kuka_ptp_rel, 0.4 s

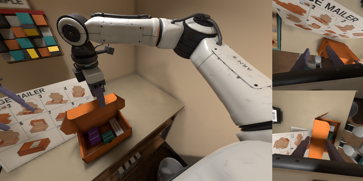R joints 113 15 -95 85 106 -89 149, 481 -18 1060, 12 2 -99, -97 -20 -12, 64. L joints 112 44 -103 71 -56 98 -114, 504 251 1065, -17 -31 -94, 63 -77 14, 65. Torso joints 356. Base. Camera 147 -38 1338, 71 -34 -62, -44 -90 0

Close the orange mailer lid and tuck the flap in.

R: PTP_REL {A1 -2.35, A2 -1.24, A3 -2.90, A4 -2.77, A5 -1.03, A6 2.76, A7 -0.98}
R: GRIP(23.8)
L: PTP_REL {A1 0.00, A2 0.01, A3 -0.04, A4 0.09, A5 0.00, A6 -0.08, A7 0.05}
